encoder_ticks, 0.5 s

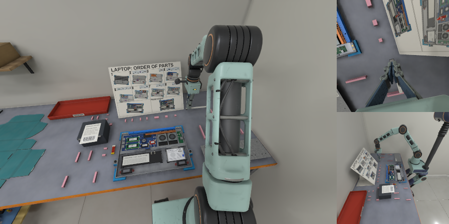R joints 11 36 2 85 -1 60 -99, 577 -89 861, -1 1 -100, 100 0 -1, 0. Torso joints 243. Base. Camera 2 123 1383, 71 -10 -69, -14 -99 0
2168,2454,2068,3017,2039,2726,926,0,243,0,0,2048

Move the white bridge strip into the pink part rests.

2171,2488,2069,3029,2034,2674,926,0,243,0,0,2048
